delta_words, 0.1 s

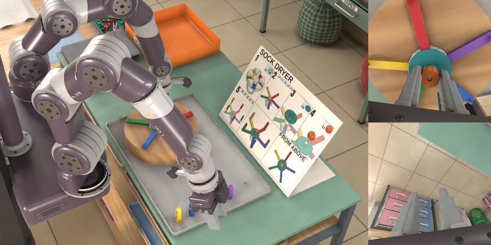R 88 1097 778, 27 96 -8, 38 -2 93, 33. L -67 1279 1314, -1 100 0, 7 0 -100, 29. Base. Camera 2247, 1 71 71, 100 -1 0

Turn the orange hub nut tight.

R right 0 L left 1 down 1 tipnear 1 cw 12 close 10 B500500500
